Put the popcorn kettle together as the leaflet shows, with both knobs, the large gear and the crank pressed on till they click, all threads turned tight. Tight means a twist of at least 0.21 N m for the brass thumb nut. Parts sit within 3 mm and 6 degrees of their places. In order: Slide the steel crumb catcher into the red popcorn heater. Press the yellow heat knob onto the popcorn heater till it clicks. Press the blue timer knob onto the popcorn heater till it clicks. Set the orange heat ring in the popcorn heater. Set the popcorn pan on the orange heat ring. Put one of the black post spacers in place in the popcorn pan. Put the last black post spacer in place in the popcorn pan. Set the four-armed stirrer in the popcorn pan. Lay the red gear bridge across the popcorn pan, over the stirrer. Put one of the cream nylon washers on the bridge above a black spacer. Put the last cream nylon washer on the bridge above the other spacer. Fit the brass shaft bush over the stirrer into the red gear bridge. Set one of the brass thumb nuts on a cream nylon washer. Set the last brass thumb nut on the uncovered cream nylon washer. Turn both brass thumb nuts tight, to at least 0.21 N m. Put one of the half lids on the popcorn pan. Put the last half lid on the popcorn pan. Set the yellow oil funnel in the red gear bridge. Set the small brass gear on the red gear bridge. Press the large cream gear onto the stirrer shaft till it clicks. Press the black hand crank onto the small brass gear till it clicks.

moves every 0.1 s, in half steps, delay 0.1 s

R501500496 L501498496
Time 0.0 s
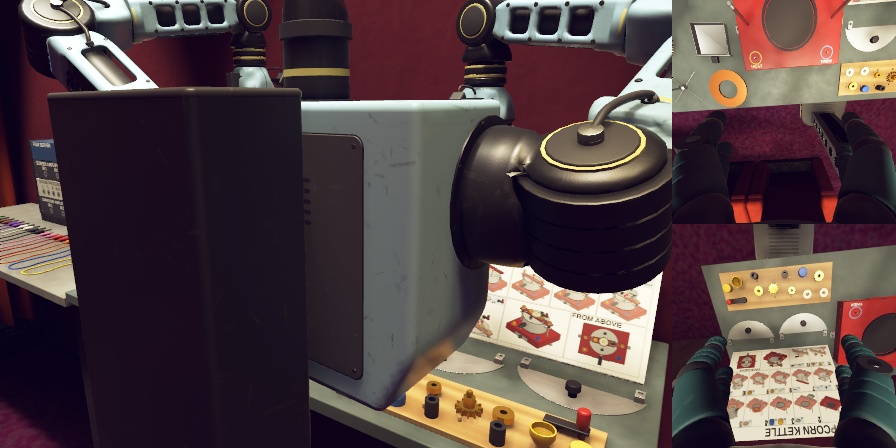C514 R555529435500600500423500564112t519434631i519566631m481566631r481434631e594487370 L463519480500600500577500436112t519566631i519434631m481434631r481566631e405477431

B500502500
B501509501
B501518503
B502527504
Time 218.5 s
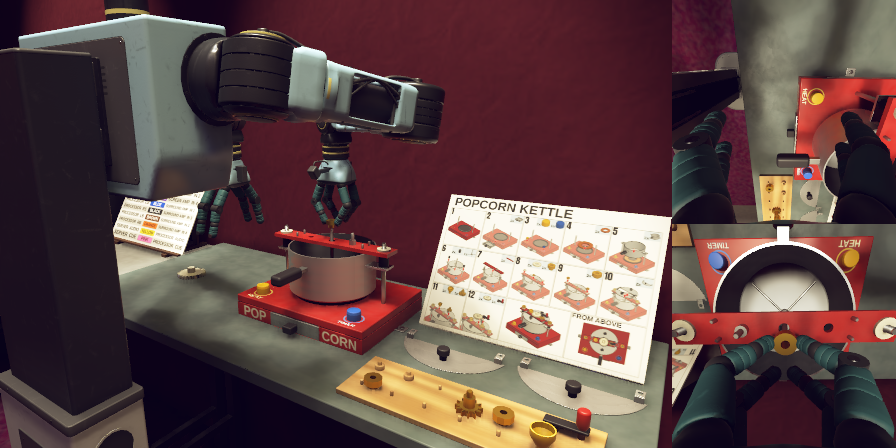C514 R501565520500600500419500558019t519484631i519519631m481511630r481489630e531506450 L446562498500600500558500582112t519566631i519434631m481434631r481566631e387502546

hold
Ri500496499m500501500r500499500
Rt500505498i500492497m500496498r500504498
Rt500507497i500488496m500492497r500508497
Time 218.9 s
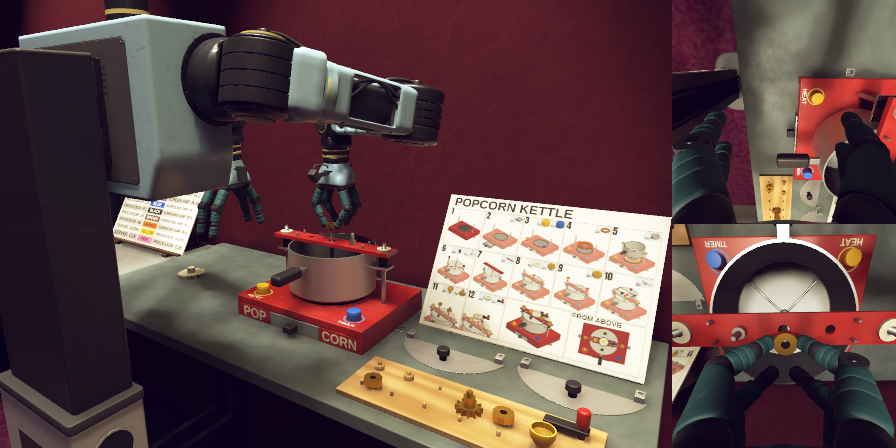C514 R500567520500600500419500558019t519484631i519519631m481513630r481487630e531506450 L446562498500600500558500582112t519566631i519434631m481434631r481566631e387502546

Rt500507497i500487496m500492497r500508497
Rt500508497i500486495m500493497r500507497
R499504496m500496499r500504499
R499512496t500507498i500488496m500498499r500502499
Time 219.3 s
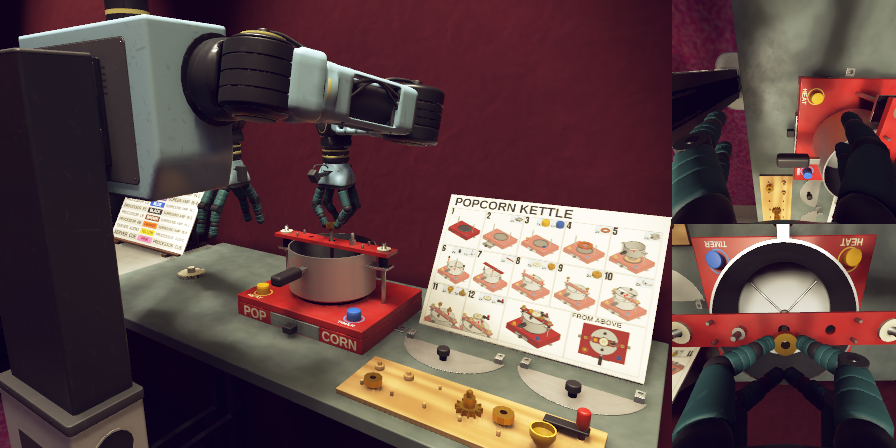C514 R500567520500600500419500558017t519485630i519518631m481507627r481493627e531506450 L446562498500600500558500582112t519566631i519434631m481434631r481566631e387502546

R499520496m500498500r500502500
R501522496t500506498i500489496m500499500r500501500
R500522498i500490497
R500520498t500505498i500491497m500501500r500499500
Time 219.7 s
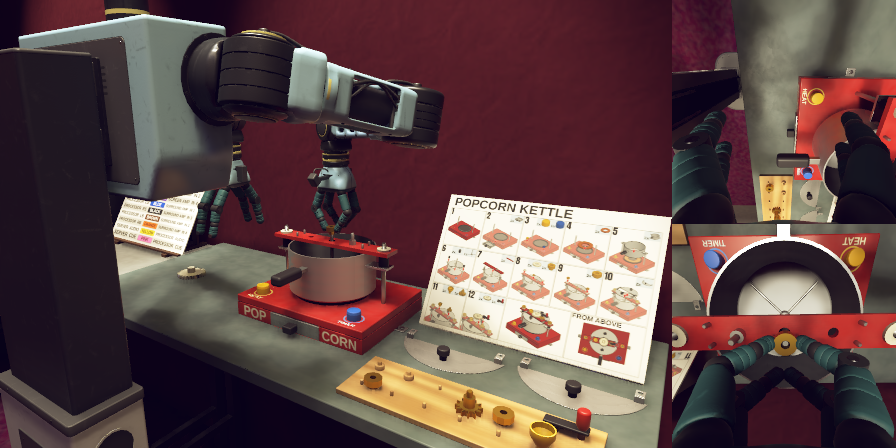C514 R500569520500600500419500558018t519485631i519518631m481507628r481493628e531508450 L446562498500600500558500582112t519566631i519434631m481434631r481566631e387502546

R498520498t500504499i500492498m500502501
R499518496i500493498r500498501
R499516496
R498510498502500500500
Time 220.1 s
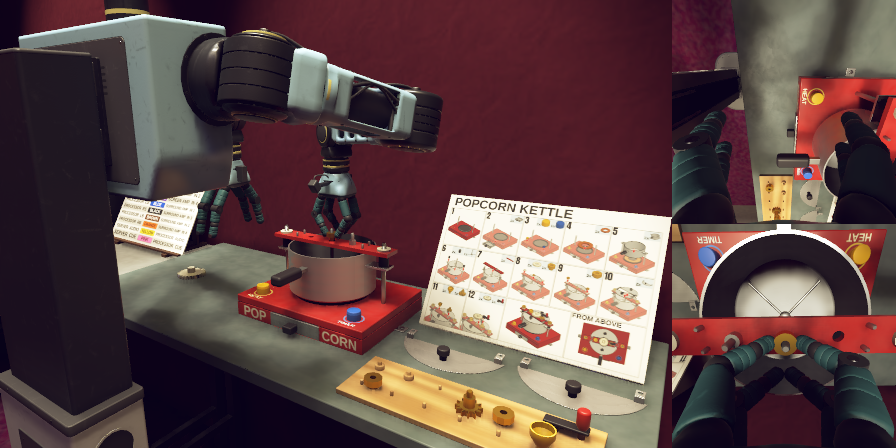C514 R501573520500600500419500558018t519484631i519519631m481508629r481492629e531509449 L445562498500600500558500582112t519566631i519434631m481434631r481566631e387502546

Rm500501500
Rt500504499i500494498m500502500r500499500
Rt500502499i500497499m500504501r500496501
Ri500496499m500503501r500497501
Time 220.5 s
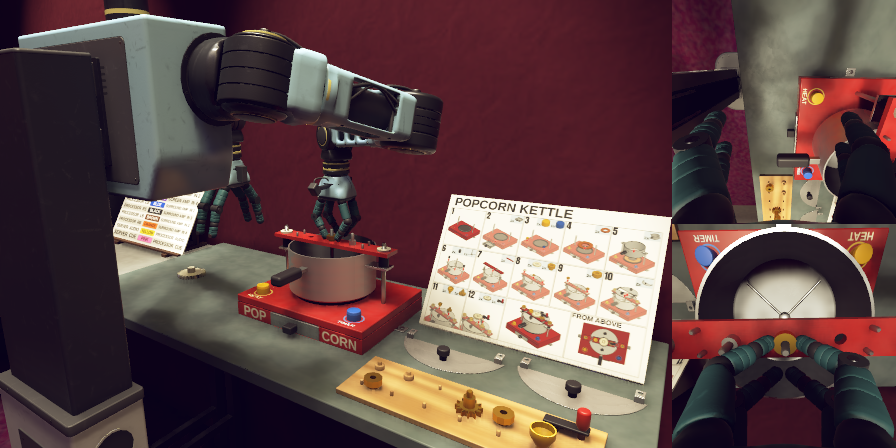C514 R500573520500600500419500558018t519484631i519519631m481510629r481491629e531509449 L445562498500600500558500582112t519566631i519434631m481434631r481566631e387502546

Rt500504499i500494498m500500501r500499500
Rt500502500i500497500m500499500r500501500
R500500498t500501500i500501500
R500500498500498500500t500498500i500502500m500502499r500499500
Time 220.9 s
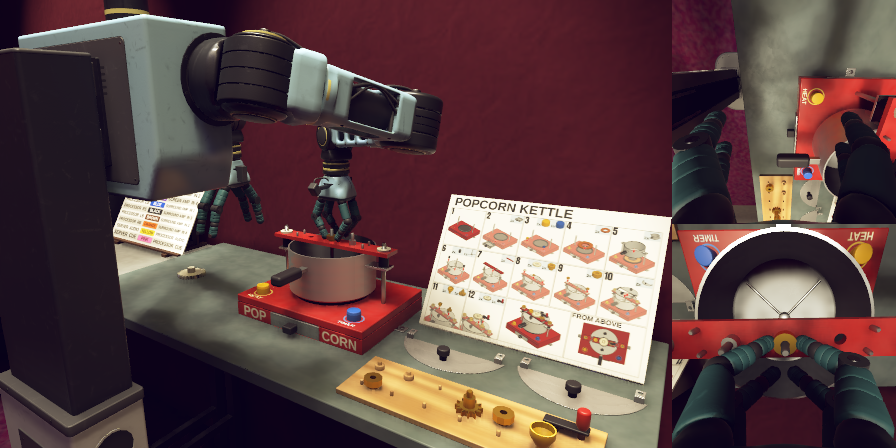C514 R500573520500600500419500558019t519484631i519519631m481511630r481489630e531509449 L445562498500600500558500582112t519566631i519434631m481434631r481566631e387502546

Rt500495500i500504500m500504500r500496500
Rt500490500i500509500m500511501r500488501
Rt500489500i500510500m500512501r500488501
Rt500491500i500510500m500510501r500490501
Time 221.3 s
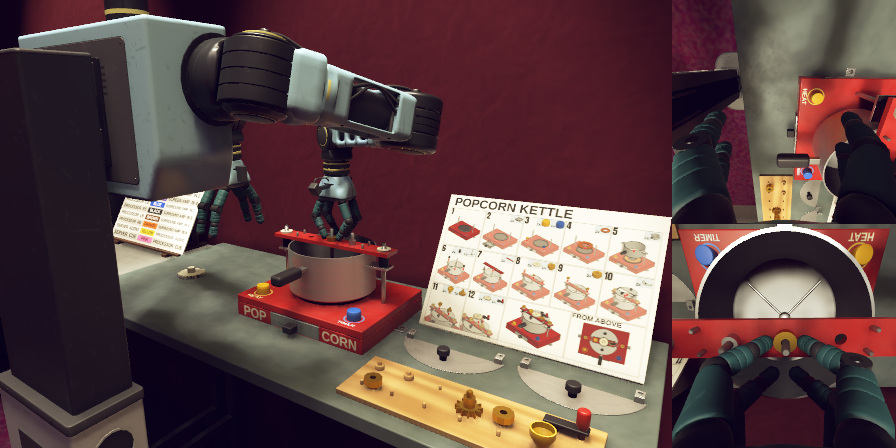C514 R501573520500600500418500557030t519478631i519524631m481517630r481483630e531509449 L445562498500600500558500582112t519566631i519434631m481434631r481566631e387502546

Rt500494500i500507500m500506501
Ri500505500m500503501r500497501
R498488498t500501500i500498500m500499500r500501500
R499468494t500509499i500486498m500489497r500511497
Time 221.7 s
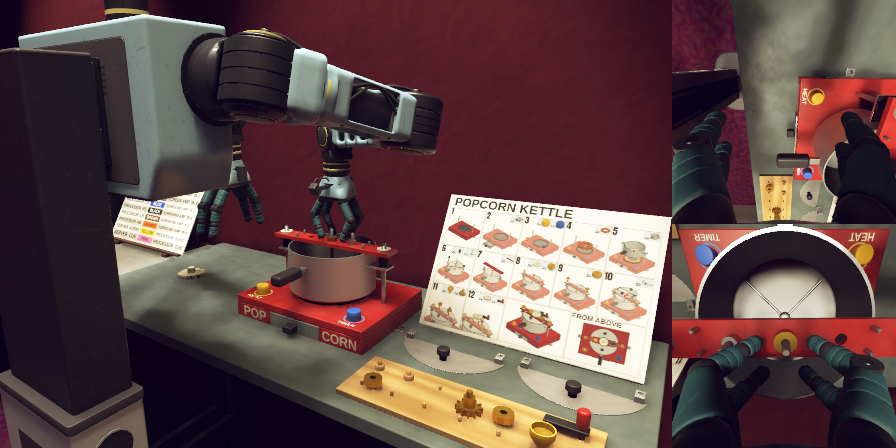C514 R501573520500600500418500557045t519471631i519532631m481524631r481476631e531509449 L445562498500600500558500582112t519566631i519434631m481434631r481566631e387502546

R502450486500504498500t500517496i500474493m500477492r500523492
R504442474500508498500t500520494i500469489m500473488r500527488
R508448453500514498500t500495502i500505502m500510503r500490503
R514462427500520498500m500519506r500481506
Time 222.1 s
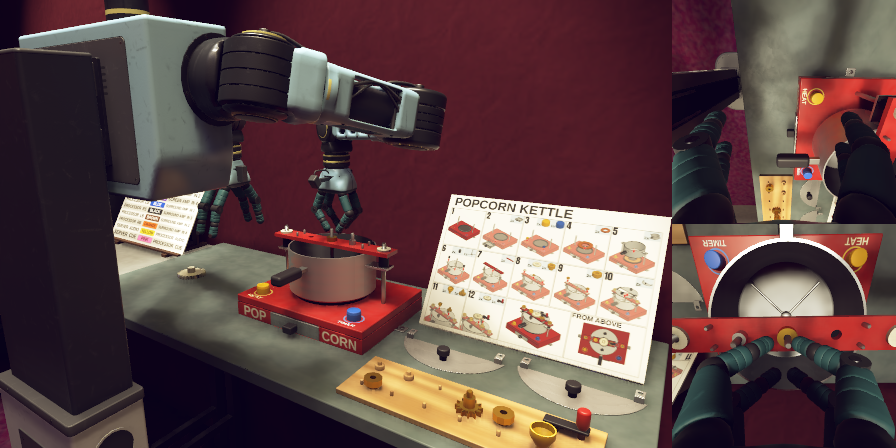C514 R501566517501600501420500560003t519488627i519507625m481507626r481493626e533506447 L445562498500600500558500582112t519566631i519434631m481434631r481566631e387502546

R521482400498526498500t500487504e544488420
R526502379498530498500
R529522365498534498500
R527540361498536498500
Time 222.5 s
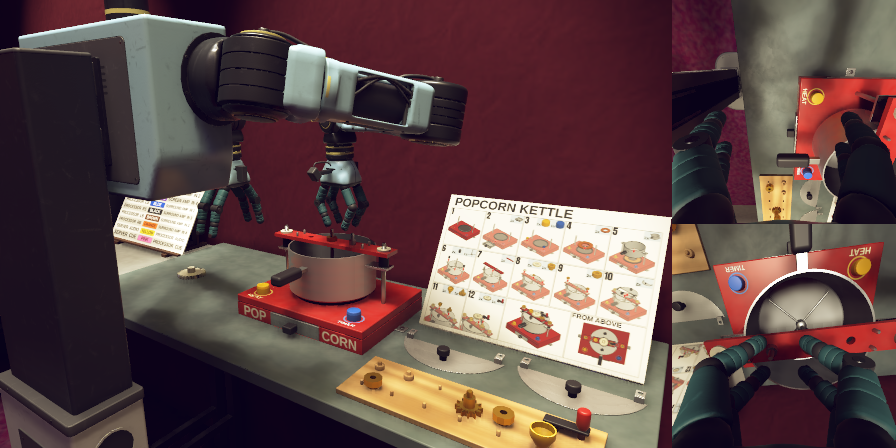C514 R504564503502600501428501569033t519475631i519524631m481524631r481476631e540505433 L446562498500600500558500582112t519566631i519434631m481434631r481566631e386502546

R527554363498536498500
R527564365499536496500
R526568367501534496500
R526568367501534496500
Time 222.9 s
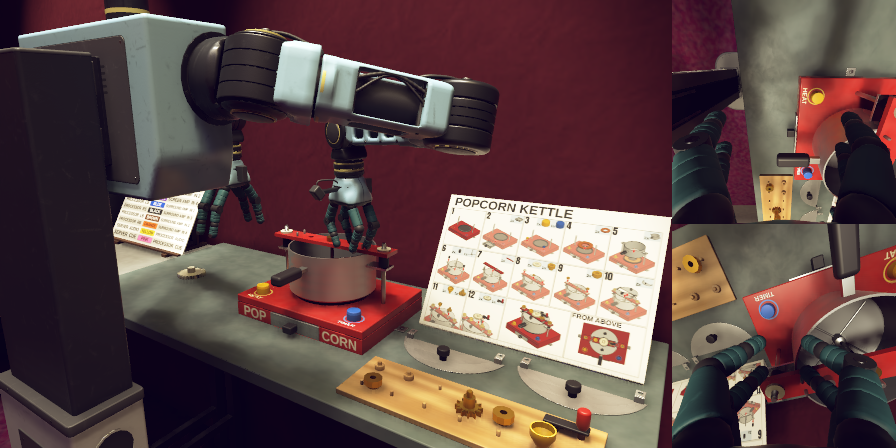C514 R510573480504600501444501583034t519475631i519525631m481525631r481475631e544507413 L446562498500600500558500582112t519566631i519434631m481434631r481566631e386502546

R524568368500534498500
R524568368500534498500
R524568368501534496500
R524568368501534496500
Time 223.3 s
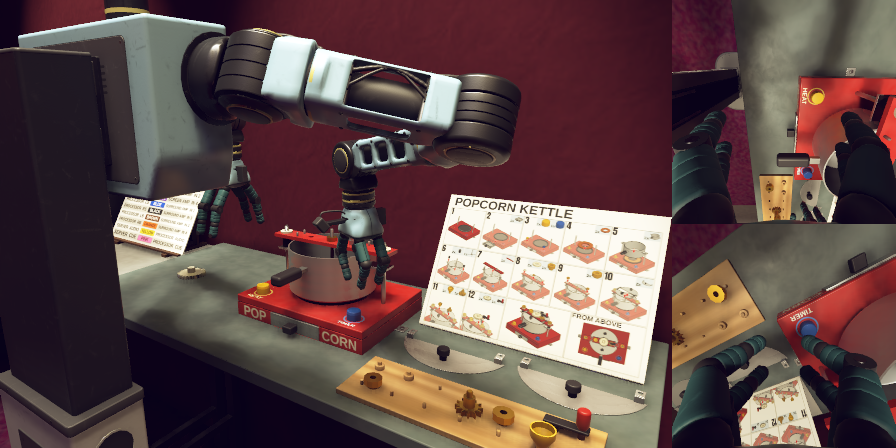C514 R514584460506600501460501592034t519475631i519525631m481525631r481475631e542506394 L446562498500600500558500582112t519566631i519434631m481434631r481566631e386502546

R523566372501534496500
R522562378501532496500
R520554392503528496500
R517544410500522498500
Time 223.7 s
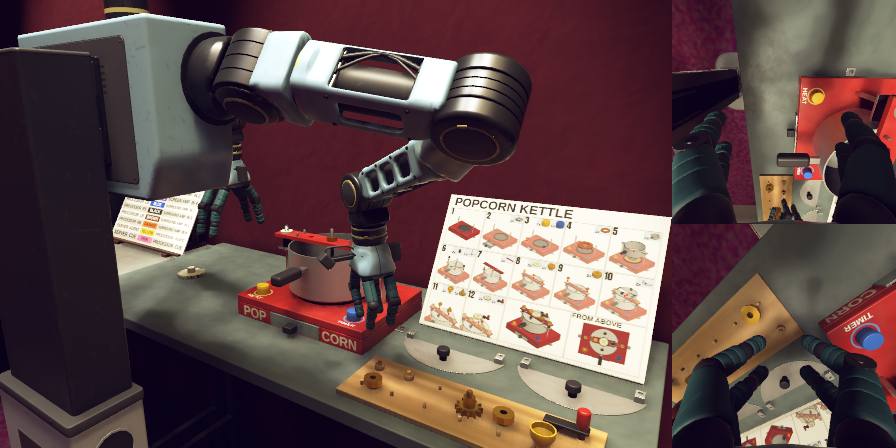C514 R518594442508600501476501597034t519475631i519525631m481525631r481475631e537501379 L446562498500600500558500582112t519566631i519434631m481434631r481566631e386502546

R511532435500516498500
hold
hold
R499502494500502500500
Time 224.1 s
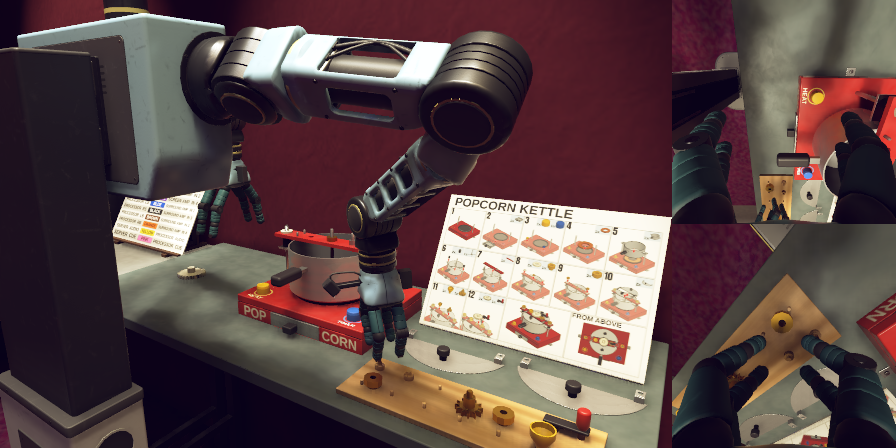C514 R520598434509600501483501599034t519475631i519525631m481525631r481475631e535498375 L446562498500600500558500582112t519566631i519434631m481434631r481566631e387502546

hold
hold
hold
R496516501t500496500i500504500m500504500r500496500
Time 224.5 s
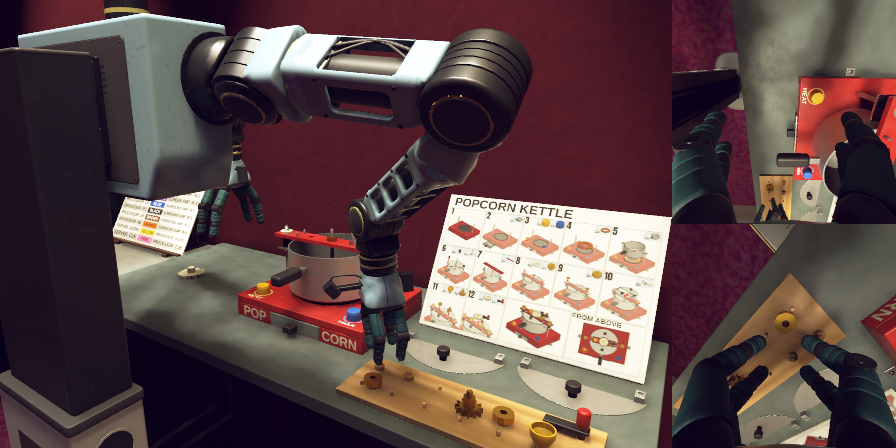C514 R520599433508600501484501599034t519475631i519525631m481525631r481475631e535498375 L446562498500600500558500582112t519566631i519434631m481434631r481566631e387502546

R496534501
R496554501t500497500
R496562501502498500500
R496560499
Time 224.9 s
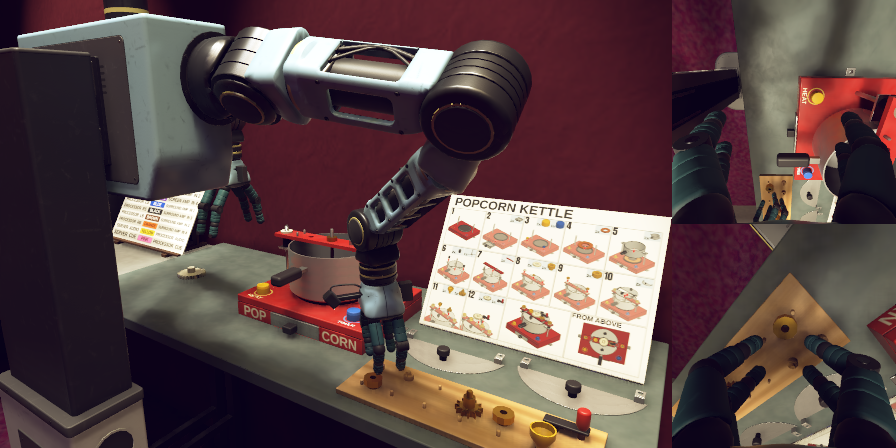C514 R520605434508600501483501599042t519471631i519529631m481529631r481471631e536502378 L446562498500600500558500582112t519566631i519434631m481434631r481566631e387502546

R496548499
R496530499
hold
hold
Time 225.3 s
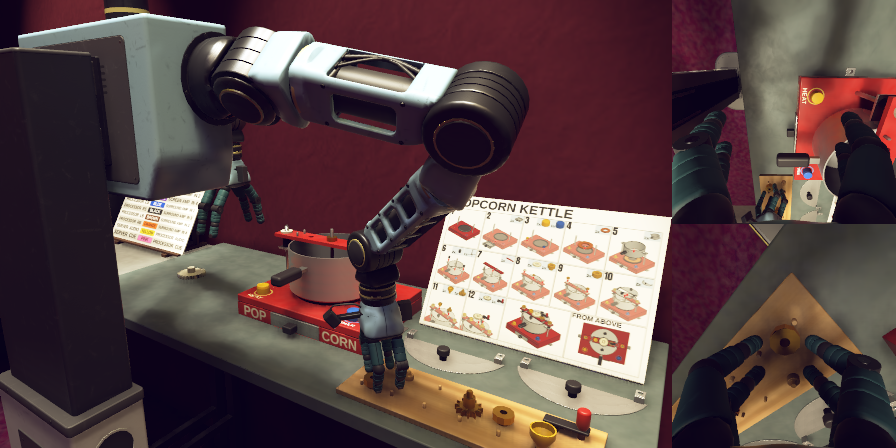C514 R520612434508600502483500599042t519471631i519529631m481529631r481471631e537505381 L446562498500600500558500582112t519566631i519434631m481434631r481566631e387502546

hold
R498500500
hold
Rt500506500i500495500m500494500r500505500
Rt500510500m500490500
Rt500505500i500494500m500495500r500506500
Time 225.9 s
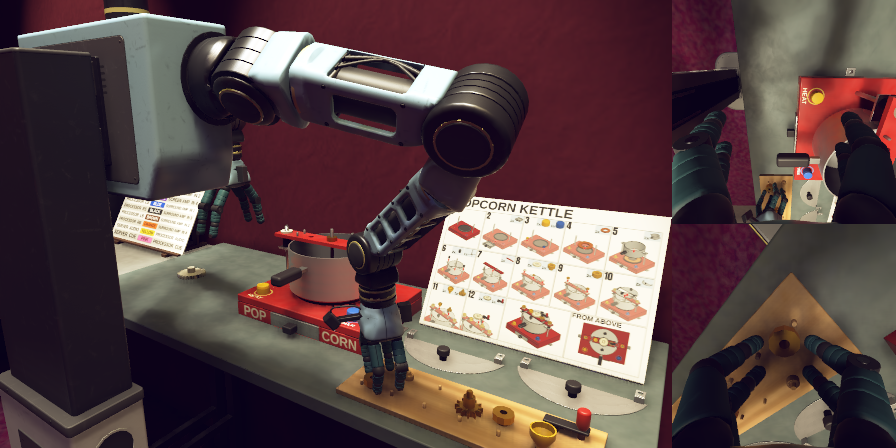C514 R520612434508600502483500598034t519476631i519526631m481525631r481474631e537505381 L446562498500600500558500582112t519566631i519434631m481434631r481566631e387502546

Rt500505500i500494500m500494500r500506500
Rt500503500i500494500r500506500
Rt500504499i500496499m500495499r500504499
Rt500508497i500489496m500489496r500510496
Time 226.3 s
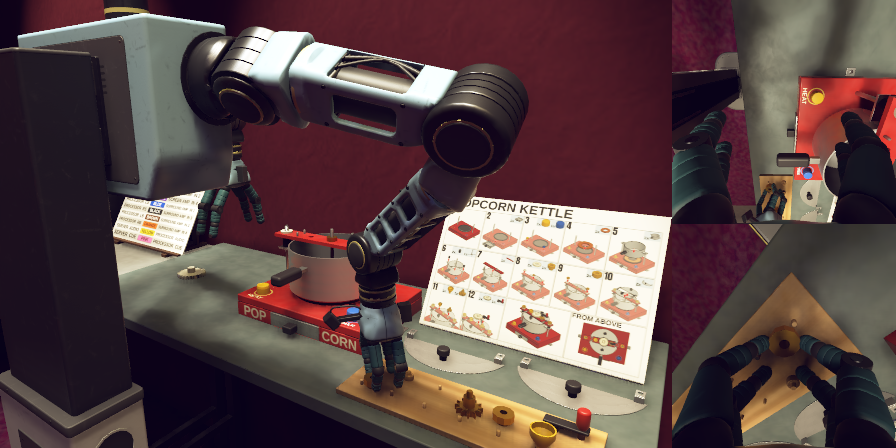C514 R520612434508600502483500598027t519479631i519522632m481519631r481480631e537505381 L446562498500600500558500582112t519566631i519434631m481434631r481566631e387502546

Rt500512495i500482493m500483493r500516493
hold
Rt500512496i500480493m500489496r500511496
R498494500i500481493m500496499r500504499 L496500501
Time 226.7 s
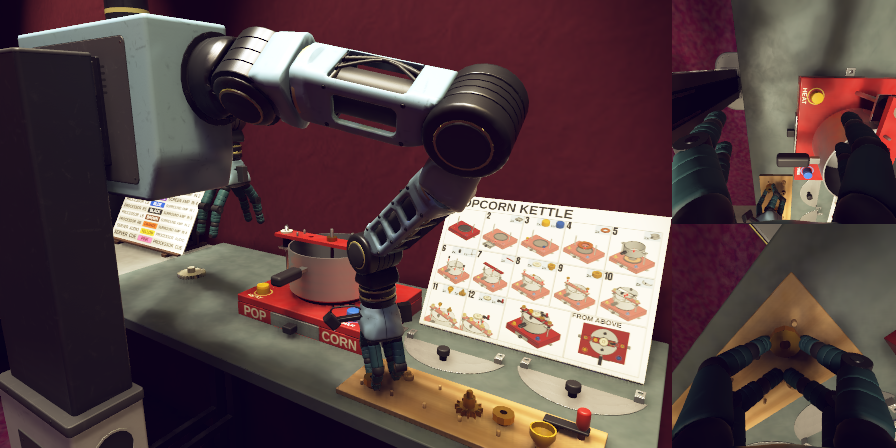C514 R520612434508600502483500598024t519481630i519521631m481506626r481493626e537505381 L446562498500600500558500582112t519566631i519434631m481434631r481566631e387502546

R498478500t500511497i500482494m500498500r500502500 L485500508
R498456502t500510497i500483494m500499500r500501500 L473498516
R492434511t500509497i500485495m500501500r500500501 L457498527
R486420524t500507498i500487496m500502501r500498501 L446498534
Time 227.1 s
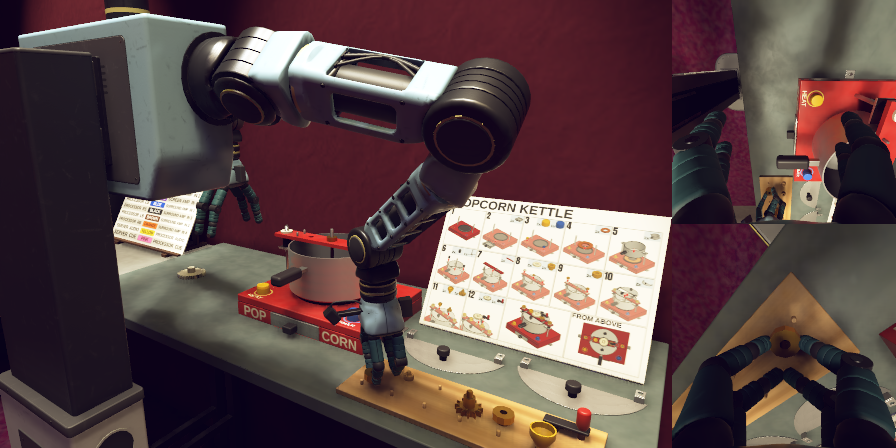C514 R520605435508600502483500599024t519481630i519522631m481507627r481492627e537503379 L442562500500600500558500582112t519566631i519434631m481434631r481566631e382502546

R476418547i500489496m500503501r500497501 L446498534
R468422570t500506499i500490497m500504501r500496501 L453498529
R459426590t500505499i500491497m500504501r500496501e524524563 L468500519
R452430606t500506499i500490497m500502501 L482500511
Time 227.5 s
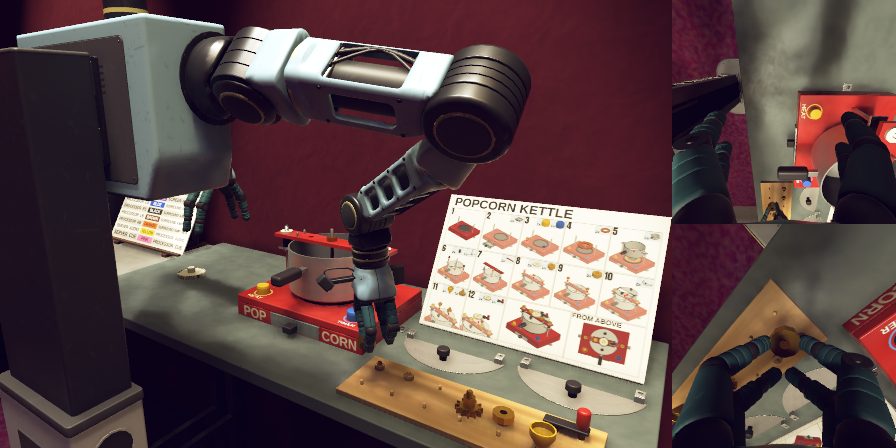C514 R515594445508600502483500599025t519480631i519522631m481510628r481488628e538503381 L435561505500600500558500582112t519566631i519434631m481434631r481566631e372501546

R449430613r500499500
R448430615t500507498i500489497m500499500r500501500
R446430617r500501500
R446430617t500506498i500491497m500501500r500500501
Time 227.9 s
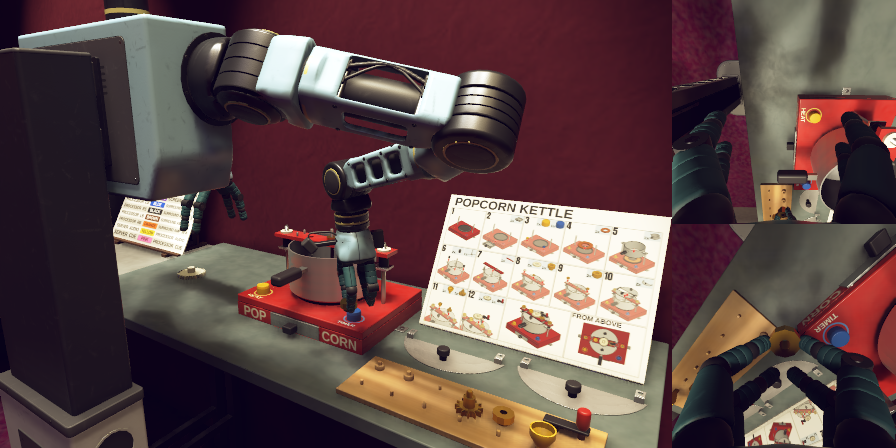C514 R507583463508600501483500599025t519481631i519522631m481510628r481488628e542508397 L435562505500600500558500582112t519566631i519434631m481434631r481566631e371501546

R444430616t500505499i500492498r500498501
R446432619m500503501r500497501e497508639
R445436621t500504499i500493498
R445442623
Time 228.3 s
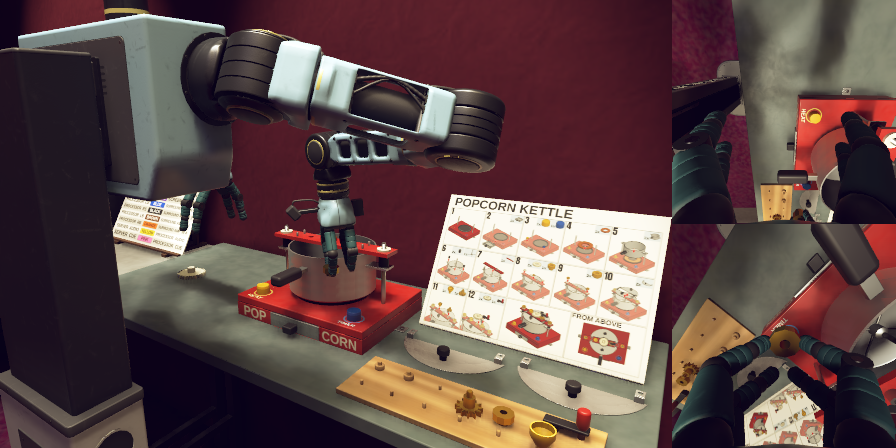C514 R500574479508600501483500599025t519480631i519522631m481512629r481486629e542510418 L435562505500600500558500582112t519566631i519434631m481434631r481566631e371501546

R443448624m500502501r500498501
R440452626r500499500
R440458626m500501500
R440464628
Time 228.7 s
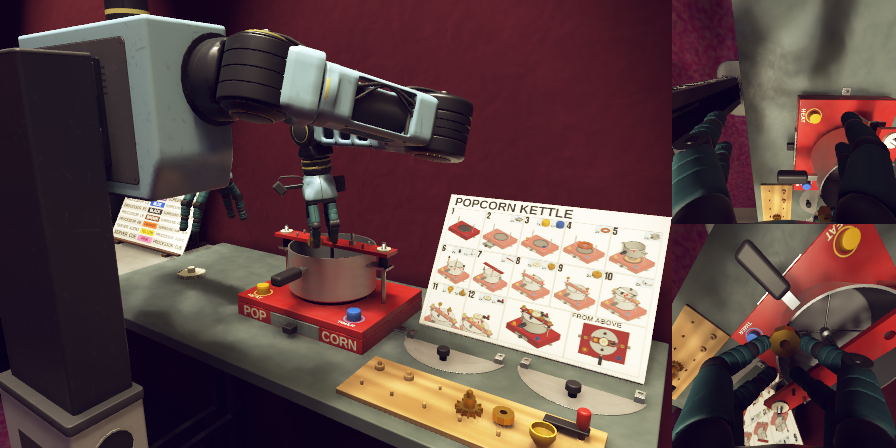C514 R492567498508600501483501599026t519480631i519522631m481514630r481485629e536510439 L435562505500600500558500582112t519566631i519434631m481434631r481566631e371501546

R440470628
R440474628t500505499i500491498m500498500r500501500
R442478626t500506498i500490497m500497499r500502499
R445482623r500503499e410478592
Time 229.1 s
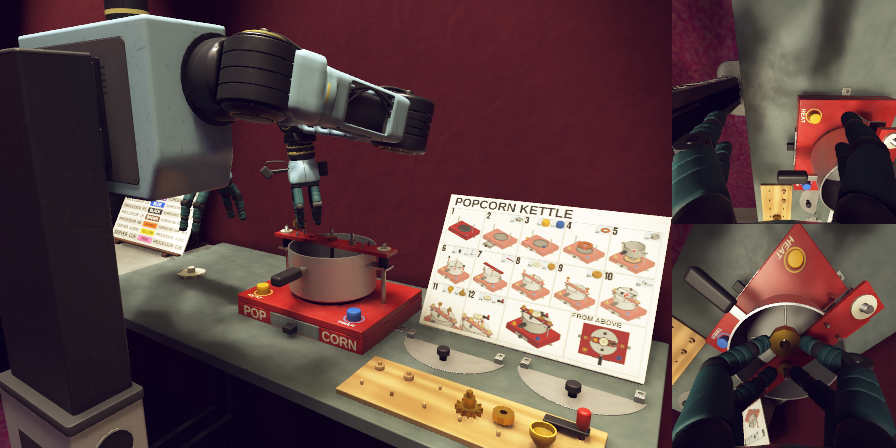C514 R482563518508600500483501599025t519480631i519522631m481513629r481485629e524509457 L435562505500600500558500582112t519566631i519434631m481434631r481566631e371501546

R452492606i500491498r500502500
R461504587t500505498i500492498m500501500r500500501
R474520561
R486530538r500499500
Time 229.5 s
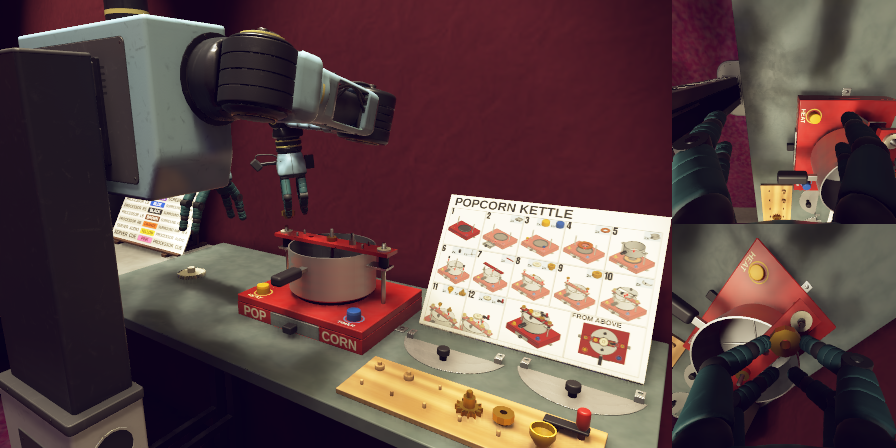C514 R475562533508600500483501599025t519481631i519522631m481512629r481487629e511507468 L434562505500600500558500582112t519566631i519434631m481434631r481566631e371501546

R493528519i500491497
R499518508502500498500t500506499i500489497m500498500r500502499
Rt500507498i500487496m500496499r500504498
Rt500508497i500486495m500495498r500505498
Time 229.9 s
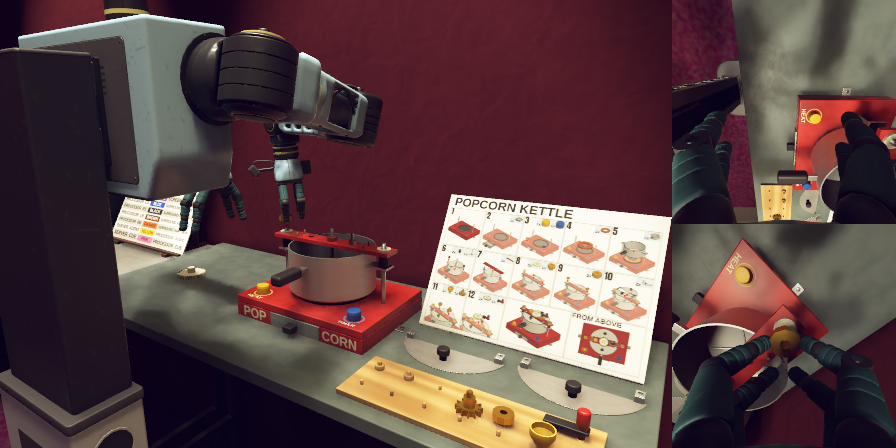C514 R474566536508600501483501599025t519481631i519522631m481511629r481488629e508508469 L435562505500600500558500582112t519566631i519434631m481434631r481566631e371501546

Rt500508497i500487496m500497499r500503499
Rt500507498i500489497m500501500r500499500
Rt500506498i500490497r500498501
hold
R503498494
Rt500507498i500488496m500499500r500501500
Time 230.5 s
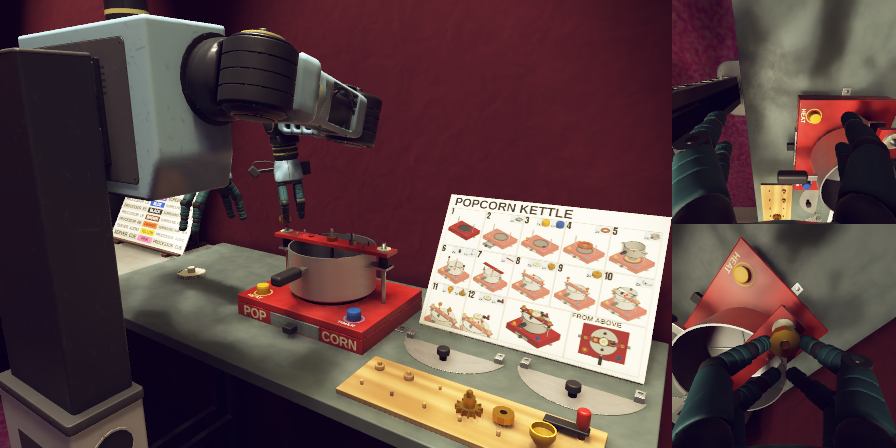C514 R474566536509600501483500599025t519481631i519522631m481510628r481489628e508508469 L435562505500600500558500582112t519566631i519434631m481434631r481566631e371501546

Rt500508498i500487496m500498499r500502499
hold
hold
Rt500507498i500488496m500500501r500499500
R501500496i500489497m500501501
